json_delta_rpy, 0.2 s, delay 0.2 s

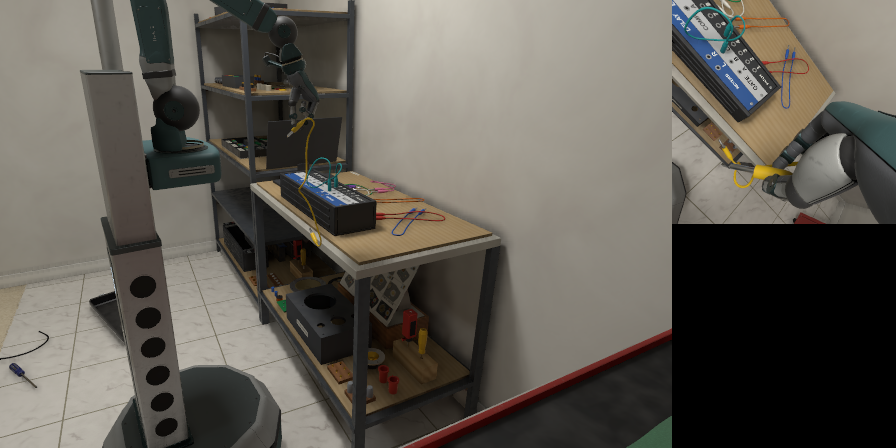R 362 -99 1170, -35 -10 -93, 94 -2 -35, 1, tips 16 35 124, 16 59 126, 7 45 63. Base. Camera -190 -1230 1339, 48 80 -35, 86 -51 0

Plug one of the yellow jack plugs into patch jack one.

{"arm": {"position": {"x": 15.1, "y": 17.3, "z": -22.6}, "rotation": {"roll": -1.9, "pitch": -1.2, "yaw": 7.8}, "grip": 0.00, "thumb": {"thumb_x": 0.2, "thumb_y": 0.0, "thumb_z": -0.1}, "index": {"index_x": 0.1, "index_y": 0.1, "index_z": 0.0}}}
